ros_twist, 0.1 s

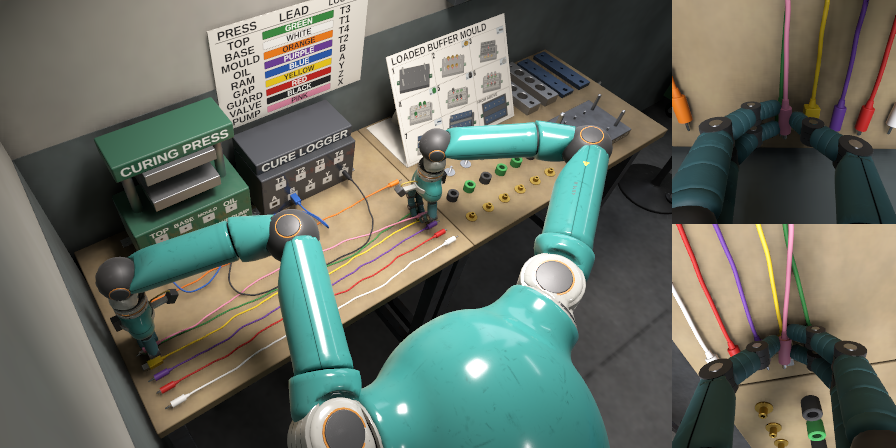R 468 -296 28, -1 -3 -100, 99 -17 -1, 5, tips 0 -11 145, 12 10 147, -12 12 147. L 496 394 28, -3 2 -100, -100 1 3, 7, tips 0 13 144, 12 -11 146, -12 -10 146. Base. Camera -78 385 1025, 50 -38 -78, -56 -83 5

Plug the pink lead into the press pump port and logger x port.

right_twist: {linear: {x: 0.022, y: 0.026, z: 0.066}, angular: {x: 0.04, y: -0.01, z: 0.22}}
right_gripper: {position: 0.000}
right_thumb: {thumb_x: 0.000, thumb_y: 0.000, thumb_z: 0.000}
right_index: {index_x: 0.000, index_y: 0.000, index_z: 0.000}
right_middle: {middle_x: 0.000, middle_y: 0.000, middle_z: 0.000}
left_twist: {linear: {x: 0.019, y: -0.030, z: 0.068}, angular: {x: 0.00, y: 0.01, z: -0.13}}
left_gripper: {position: 0.000}
left_thumb: {thumb_x: 0.000, thumb_y: 0.000, thumb_z: 0.000}
left_index: {index_x: 0.000, index_y: 0.000, index_z: 0.000}
left_middle: {middle_x: 0.000, middle_y: 0.000, middle_z: 0.000}
cmd_vel: {linear: {x: 0.000, y: 0.000}, angular: {z: 0.00}}
